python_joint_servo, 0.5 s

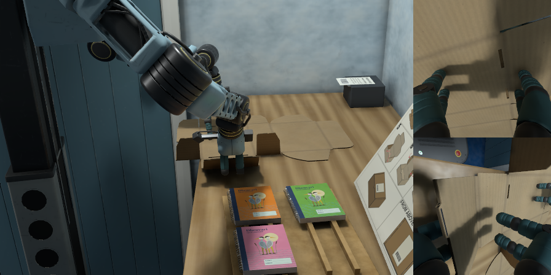R joints 43 36 -91 92 63 -37 -28, 373 -32 28, 6 49 -87, 9 86 50, 37, tips 19 -26 111, 19 27 111, -19 27 111, -19 -26 111. L joints -6 23 -18 99 20 -77 -92, 390 228 17, 15 -6 -99, 38 92 0, 112, tips 19 66 131, 19 -66 130, -19 -66 131, -19 66 131. Torso joints 870. Base. Camera 190 -1175 610, 10 91 -40, 99 -13 -5
right.servo_j([0.754, 0.636, -1.590, 1.608, 1.095, -0.651, -0.481])
right.gripper.move(0.037)
right.move_thumb(0.019, -0.026, 0.111)
right.move_index(0.019, 0.027, 0.111)
right.move_middle(-0.019, 0.027, 0.111)
right.move_ring(-0.019, -0.026, 0.111)
left.servo_j([-0.104, 0.409, -0.316, 1.735, 0.354, -1.336, -1.609])
left.gripper.move(0.112)
left.move_thumb(0.019, 0.066, 0.131)
left.move_index(0.019, -0.066, 0.130)
left.move_middle(-0.019, -0.066, 0.131)
left.move_ring(-0.019, 0.066, 0.131)
torso.move(0.870)
base.move(0.000, 0.000, 0.000)

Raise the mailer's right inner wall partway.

right.servo_j([0.809, 0.562, -1.530, 1.768, 0.906, -0.829, -0.201])
right.gripper.move(0.036)
right.move_thumb(0.019, -0.026, 0.110)
right.move_index(0.019, 0.026, 0.111)
right.move_middle(-0.019, 0.026, 0.111)
right.move_ring(-0.019, -0.026, 0.110)
left.servo_j([-0.110, 0.405, -0.326, 1.717, 0.339, -1.304, -1.612])
left.gripper.move(0.111)
left.move_thumb(0.018, 0.065, 0.132)
left.move_index(0.019, -0.066, 0.131)
base.move(0.000, 0.000, 0.001)
